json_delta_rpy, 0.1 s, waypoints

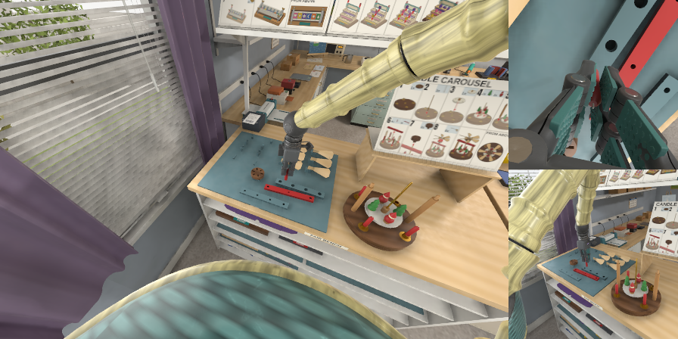R 670 99 102, 0 0 -100, -97 -24 0, 8. Camera 124 31 661, 64 26 -72, 38 -93 0

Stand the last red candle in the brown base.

{"arm": {"position": {"x": 34.1, "y": -82.8, "z": 20.0}, "rotation": {"roll": 0.0, "pitch": 0.2, "yaw": 0.1}, "grip": 0.00}}
